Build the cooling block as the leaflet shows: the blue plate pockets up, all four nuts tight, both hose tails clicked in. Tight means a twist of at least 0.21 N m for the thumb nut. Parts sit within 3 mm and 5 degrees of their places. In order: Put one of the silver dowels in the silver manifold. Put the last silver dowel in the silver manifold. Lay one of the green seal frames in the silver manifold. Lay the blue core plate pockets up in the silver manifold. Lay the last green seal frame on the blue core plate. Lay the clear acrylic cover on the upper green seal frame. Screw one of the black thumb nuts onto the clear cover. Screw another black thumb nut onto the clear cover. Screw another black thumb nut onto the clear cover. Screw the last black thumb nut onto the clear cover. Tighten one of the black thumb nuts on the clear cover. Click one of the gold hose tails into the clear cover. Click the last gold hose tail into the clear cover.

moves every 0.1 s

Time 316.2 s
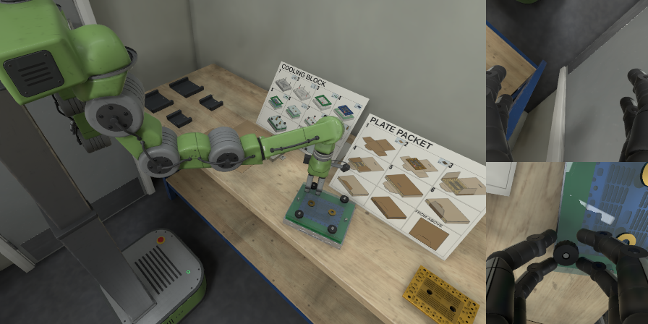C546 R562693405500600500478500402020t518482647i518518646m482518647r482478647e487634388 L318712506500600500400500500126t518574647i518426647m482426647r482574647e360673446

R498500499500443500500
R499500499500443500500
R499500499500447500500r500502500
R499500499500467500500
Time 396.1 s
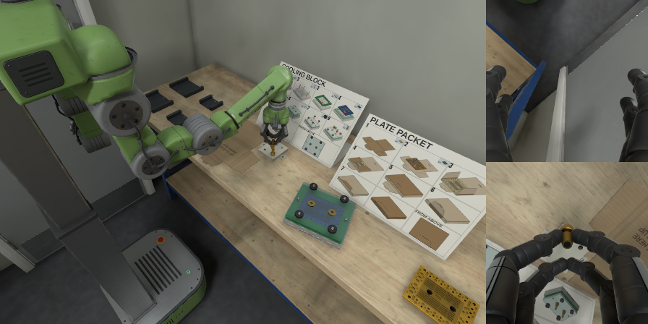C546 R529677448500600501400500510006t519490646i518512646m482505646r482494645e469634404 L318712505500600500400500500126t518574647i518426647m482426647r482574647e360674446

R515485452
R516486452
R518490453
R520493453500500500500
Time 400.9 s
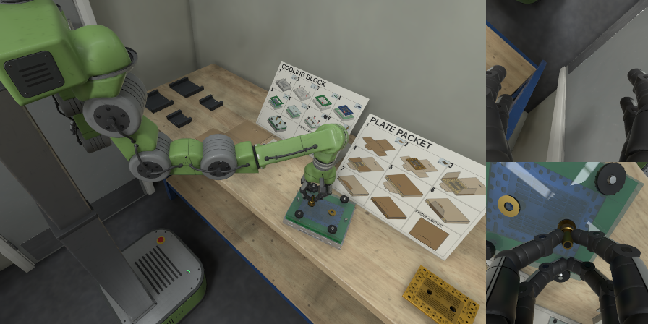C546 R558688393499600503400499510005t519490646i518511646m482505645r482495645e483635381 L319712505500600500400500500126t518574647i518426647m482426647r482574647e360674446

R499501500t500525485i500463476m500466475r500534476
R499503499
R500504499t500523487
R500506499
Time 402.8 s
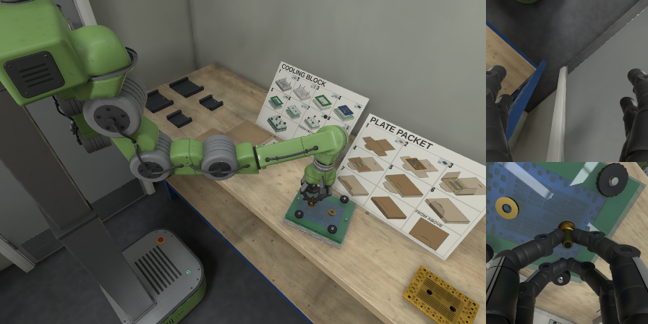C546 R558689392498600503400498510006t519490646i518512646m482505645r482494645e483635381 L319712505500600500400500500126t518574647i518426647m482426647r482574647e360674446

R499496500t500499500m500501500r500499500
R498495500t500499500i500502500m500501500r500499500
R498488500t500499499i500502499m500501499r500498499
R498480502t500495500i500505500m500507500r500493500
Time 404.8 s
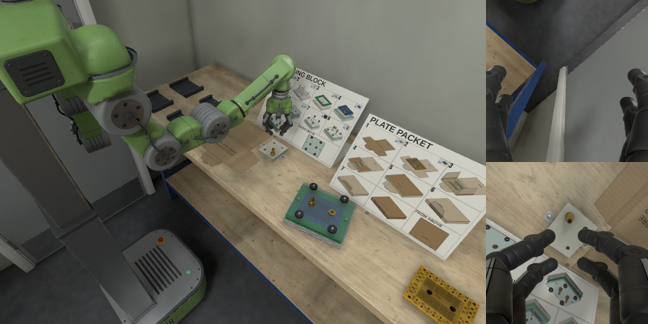C546 R531675461500600500400500509024t519480646i518520646m482519646r482481646e474630412 L318713506500600500400500500126t518574647i518426647m482426647r482574647e360674446

R496512508e499504504
R499509501
R500505499
hold
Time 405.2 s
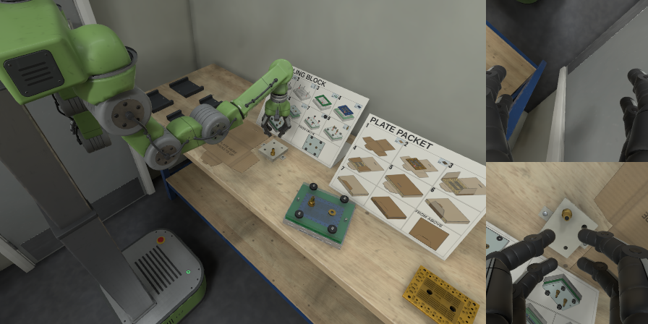C546 R531678463500600500400500509024t519480646i518520646m482519646r482481646e474631413 L318712506500600500400500500126t518574647i518426647m482426647r482574647e360673446

R499499499500500500500
hold
R500502499
R500512498
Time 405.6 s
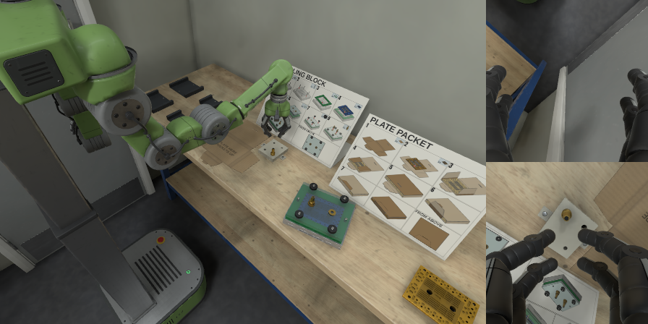C546 R531679463500600500400500509024t519480646i518520646m482519646r482481646e474632413 L318712506500600500400500500126t518574647i518426647m482426647r482574647e360673446

R500522498
R499527498
R499527499500500500500
R499525499
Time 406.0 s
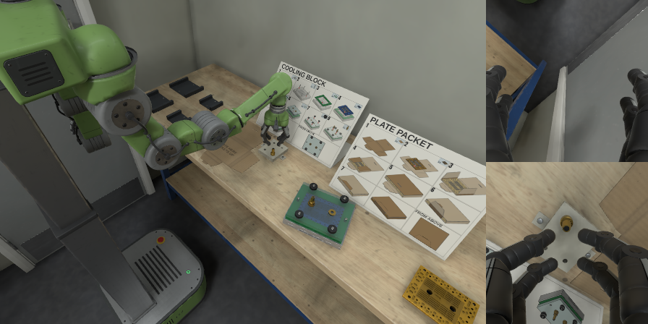C546 R531691463500600500400500509024t519480646i518520646m482519646r482481646e473637412 L318712506500600500400500500126t518574647i518426647m482426647r482574647e360673446

R499521499
R499517498
R500513498
R500508499
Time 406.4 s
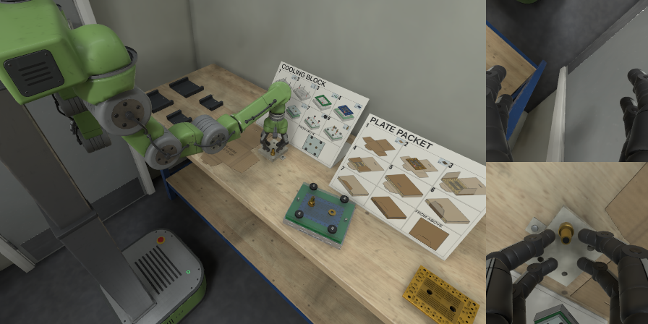C546 R531698462500600500400500509024t519480646i518520646m482519646r482481646e473641412 L318712506500600500400500500126t518574647i518426647m482426647r482574647e360673446

R500504499500500500500
hold
R499500499
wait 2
Rt500501500i500498500m500498500r500502500
Rt500503500i500496500m500496500r500504500
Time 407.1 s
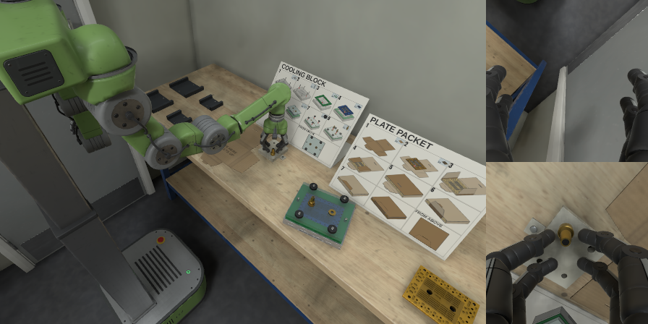C546 R531699463500600500400500509023t519481646i518520646m482519646r482481646e473641412 L318712506500600500400500500126t518574647i518426647m482426647r482574647e360673446

Ri500496500
Rt500503500i500496500m500496500r500504500
Rt500503500i500496500m500496500r500504500
Rt500503500i500496500m500496500r500504500
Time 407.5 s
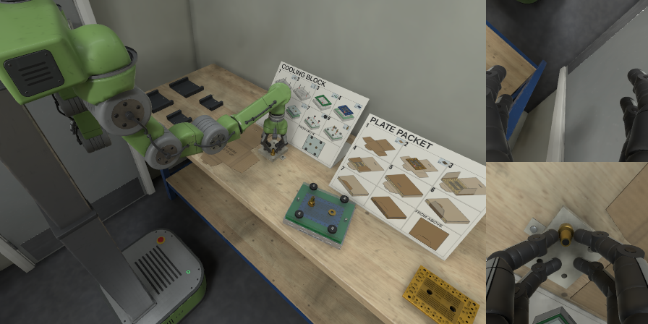C546 R531699463500600500400500509014t519485646i518514646m482514646r482486646e473641412 L318712506500600500400500500126t518574647i518426647m482426647r482574647e360673446

Rt500503500i500495500m500496500r500504500
Rt500503500i500495500m500495500r500504500
Rt500501500i500495500r500504500
Rt500499500i500501500m500495500r500504500
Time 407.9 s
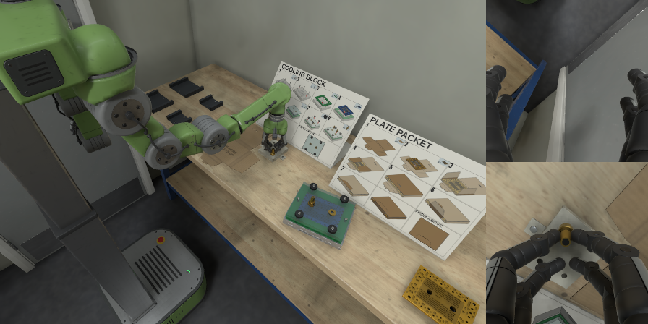C546 R531699463500600500400500509009t519486646i518511647m482509646r482490646e473641412 L318712506500600500400500500126t518574647i518426647m482426647r482574647e360673446

Ri500501499m500495500r500504500
Rm500495500r500504500
Rt500502500i500496499m500498499r500502499
Rt500507498i500489496m500492495r500508496
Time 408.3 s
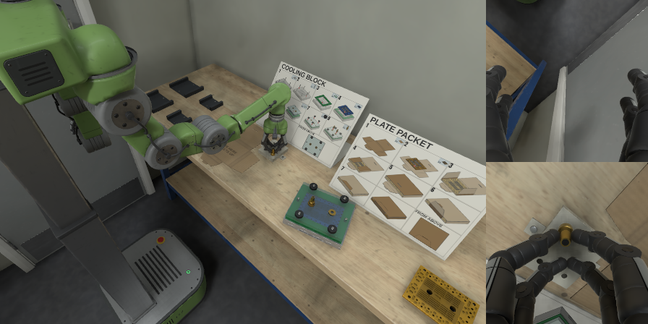C546 R531699463500600500400500509010t519486646i518512646m482506647r482493647e473641412 L318712506500600500400500500126t518574647i518426647m482426647r482574647e360673446

Rt500511496i500482493m500485492r500515492
R500499499t499512494i500481491m500483491r500517491
R500495499t499512495i500482492
R500491499
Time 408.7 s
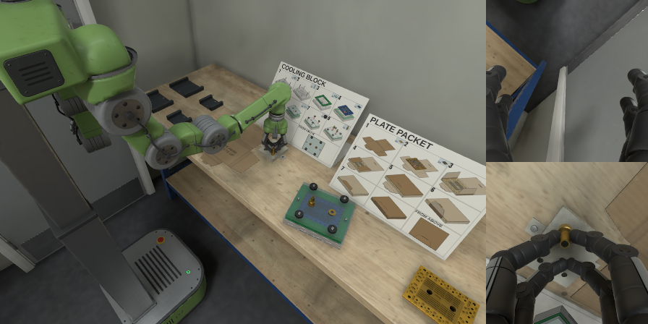C546 R531698462500600500400500509006t518487646i518509646m482505645r482494645e473641412 L318712506500600500400500500126t518574647i518426647m482426647r482574647e360673446

R500486499
R500482499
R499477499
R499475499
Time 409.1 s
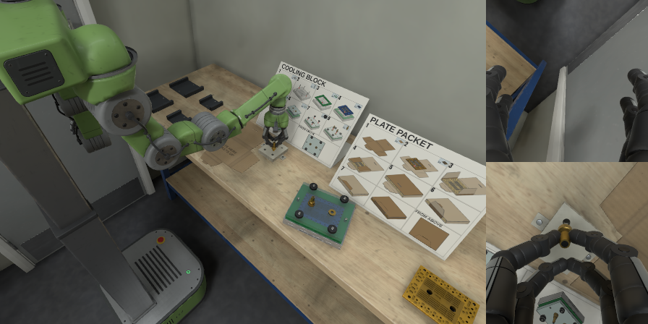C546 R531690463500600500400500509006t518487646i518509646m482505645r482494645e473638412 L318712506500600500400500500126t518574647i518426647m482426647r482574647e360673446

R499482499
R499492499
R500497499
hold
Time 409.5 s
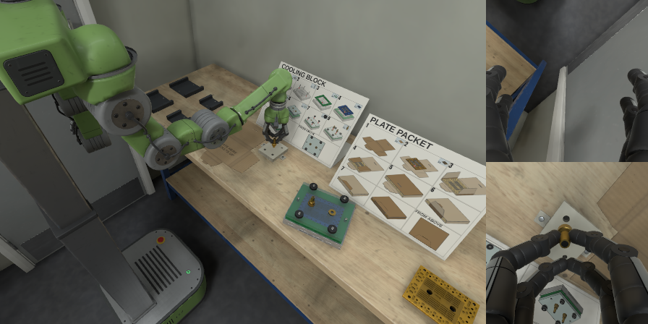C546 R531686463500600500400500509006t518487646i518509646m482505645r482494645e473636412 L318712506500600500400500500126t518574647i518426647m482426647r482574647e360673446

hold
hold
R503493486
R507486472
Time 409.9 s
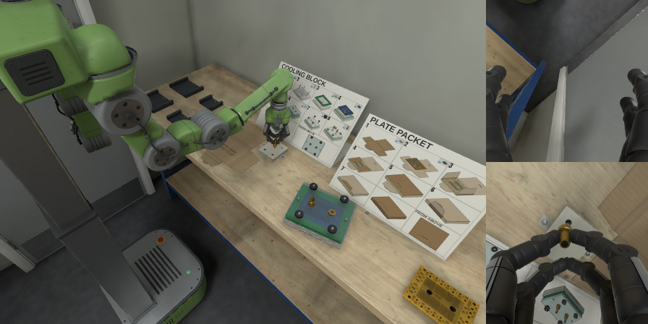C546 R532684459500600500400500509006t518487646i518509646m482505645r482494645e473636411 L318713506500600500400500500126t518574647i518426647m482426647r482574647e360673446

R511482462
R513480456t501512495i499483492
R516481453i499483492
R518483453500500501500i498483492
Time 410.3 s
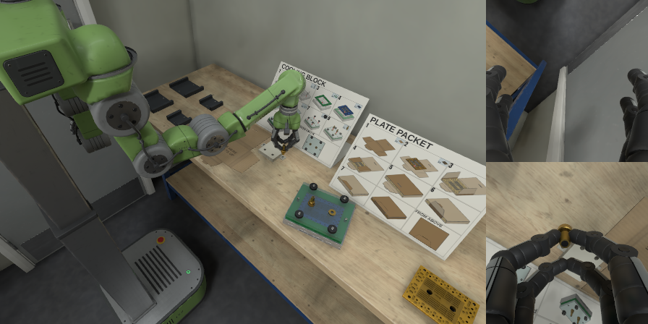C546 R538676440500600500400500509006t519487646i518509646m482505645r482494645e474633402 L318712505500600500400500500126t518574647i518426647m482426647r482574647e360673446

R520485453i498483492
R521487453500500500500i498483492
R524490452i498483492
R525494453500500500500i498483492
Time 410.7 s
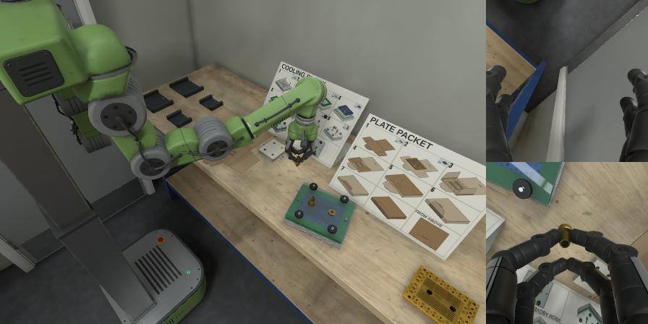C546 R548671420500600501400499509006t519487646i518509646m482505645r482494645e478629394 L318712506500600500400500500126t518574647i518426647m482426647r482574647e360673446

R526497454i498483492
R527500455i498483492e517491483
R528503455i498483492e519492483
R528505457i498483492e521494483
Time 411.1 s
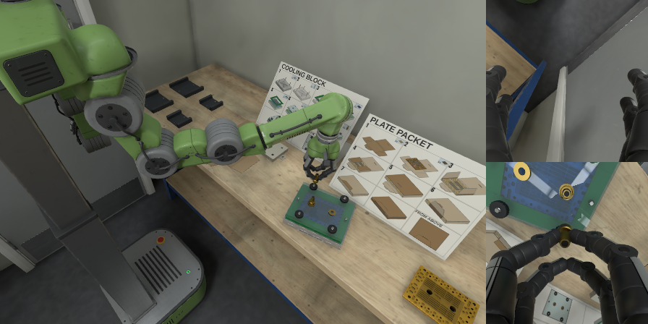C546 R561672400499600501400499509006t519487646i518509646m482505645r482494645e486626386 L319712505500600500400500500126t518574647i518426647m482426647r482574647e360673446

R527507461i498483492e520495484
R525508464501500499500i498483492
R520510471i498483492
R514511478i498483492
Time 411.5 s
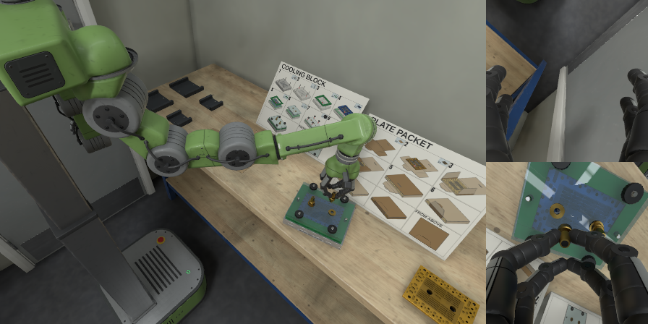C546 R571677386498600503400498509006t519487646i518509646m482505645r482494645e495623380 L319712505500600500400500500126t518574647i518426647m482426647r482574647e360674446

R508511487i498483492
R503509496i498483492
R500504499i498483492
Ri498483492
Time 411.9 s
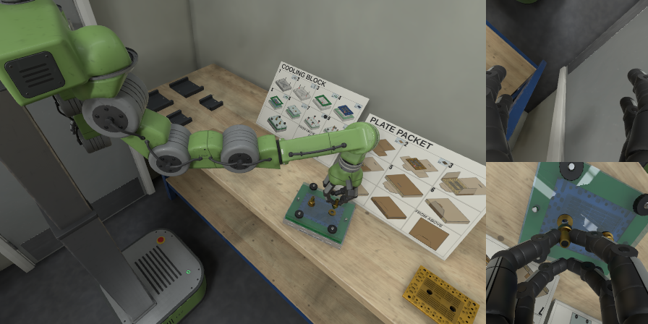C546 R573680383499600502400499509006t519487646i518509646m482505645r482494645e497624378 L319712505500600500400500500126t518574647i518426647m482426647r482574647e360674446

Ri498483492
Ri498483492
R499500500i498483492
R499506501i498483492
R499511502500501500500i498483492
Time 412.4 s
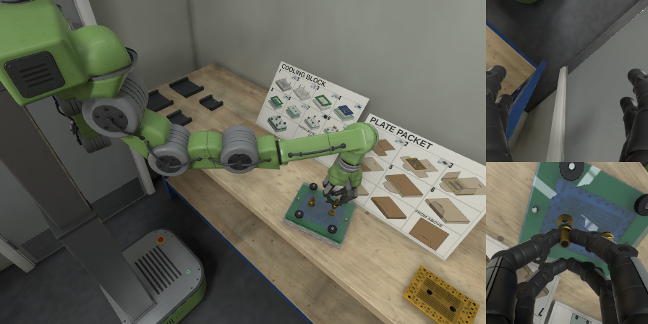C546 R573681383499600502400499509006t519487646i518509646m482505645r482494645e497625378 L319712505500600500400500500126t518574647i518426647m482426647r482574647e360674446

R499511501i498483492
R499507500i498483492
Ri498483492
Ri498483492
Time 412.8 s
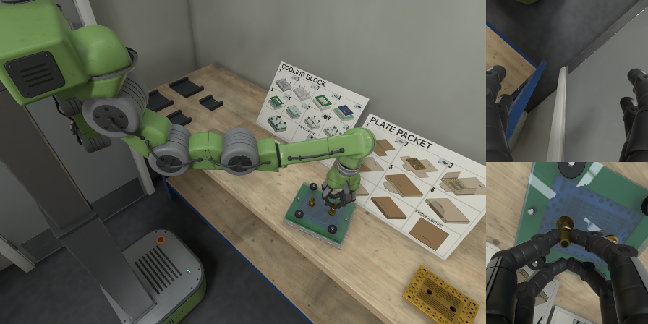C546 R573685384499600502401499510006t519487646i518509646m482505645r482494645e497627378 L319712505500600500400500500126t518574647i518426647m482426647r482574647e360674446

Ri498483492
Ri498483492
Ri498483492
R499501500i498483492
R499502499i498483492
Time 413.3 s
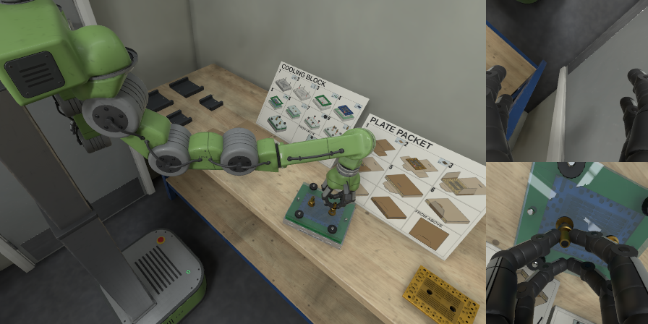C546 R573686384499600502401499510006t519487646i518509646m482505645r482494645e497627378 L319712505500600500400500500126t518574647i518426647m482426647r482574647e360674446

R499502499i498483492
R499502499i498483492
R499502500i498483492
R498502500i498483492
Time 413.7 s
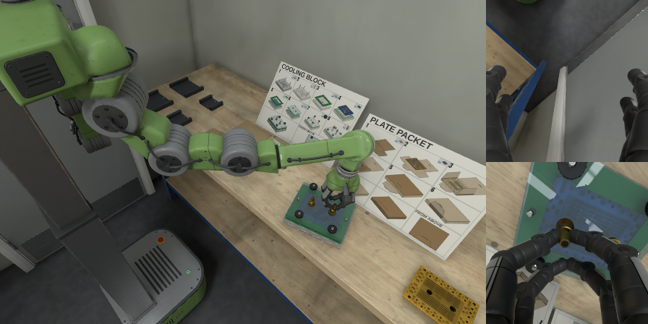C546 R573687384499600502401499510006t519487646i518509646m482505645r482494645e497628378 L319712505500600500400500500126t518574647i518426647m482426647r482574647e360674446

R498502500i498483492
R499502500i498483492
R499501500i498483492
Ri498483492
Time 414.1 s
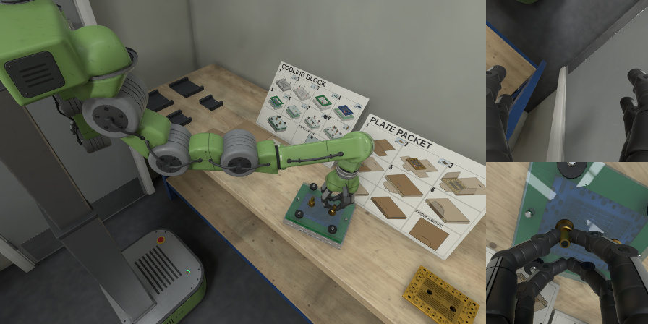C546 R573688384499600502401499510006t519487646i518509646m482505645r482494645e496628378 L319712505500600500400500500126t518574647i518426647m482426647r482574647e360674446

Ri498483492
Ri498483492
Rt500514493i499479489m500480489r500520489
Rt500523488i499468480m500470480r500531480
Rt500526486i499464476m500466476r500534476
R499501500i499464476r500534476
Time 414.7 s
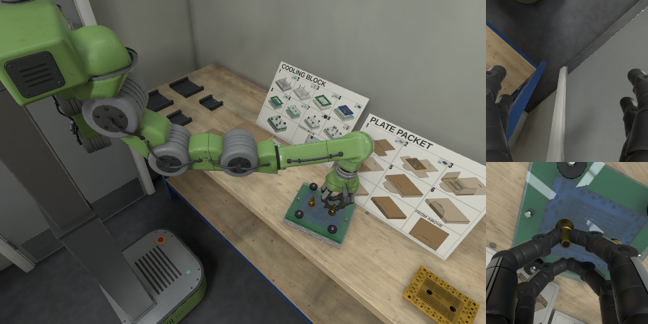C546 R573688384499600502401499510005t519489646i518509646m482504645r482495645e496628378 L319712505500600500400500500126t518574647i518426647m482426647r482574647e360674446

R499503500i499463475
R499503500i499463475
R499503500i499463475
R499505499
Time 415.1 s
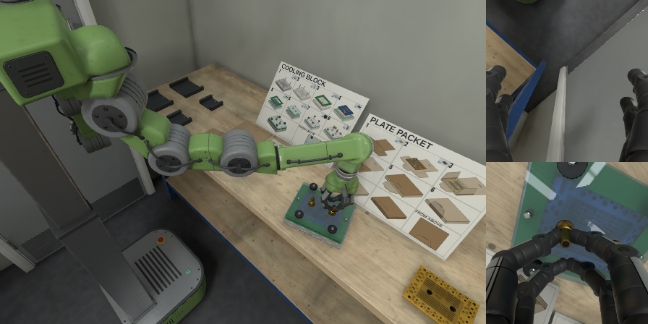C546 R573689384500600502401499510005t519488646i518509646m482504645r482495645e497629378 L318712505500600500400500500126t518574647i518426647m482426647r482574647e360674446

R499506500
R498506500
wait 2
R498504500
R498501500
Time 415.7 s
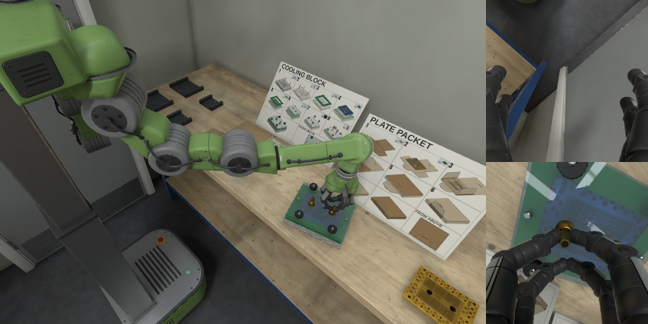C546 R573689384499600502401499510005t519488646i518509646m482504645r482495645e497628378 L318712505500600500400500500126t518574647i518426647m482426647r482574647e360674446

R498499500
R498498500
R498497500
hold
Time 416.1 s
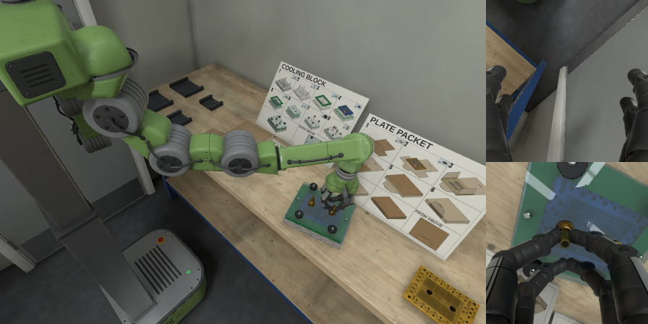C546 R573689384499600502401499510005t519488646i518509646m482504645r482495645e497628378 L319712505500600500400500500126t518574647i518426647m482426647r482574647e360674446

hold
Rt500513494i499480490m500481490r500519490
R499496500t500501500i500499500m500499500r500501500
Rt500499500i500501500m500501500r500499500
R498495500t500499500i500502500m500501500r500499500
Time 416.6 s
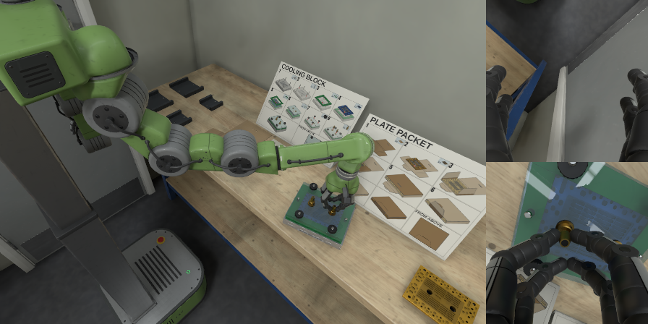C546 R573689384499600503401499510009t519486647i518511647m482506646r482493646e497628378 L319712505500600500400500500126t518574647i518426647m482426647r482574647e360674446

R498489500t500499499i500502499m500501499r500499499
R499481500t500499499i500502499m500502499r500498499
R497473500t500492499i500509500m500513500r500488500
R495466500t499485500i500515501m500519501r500482501
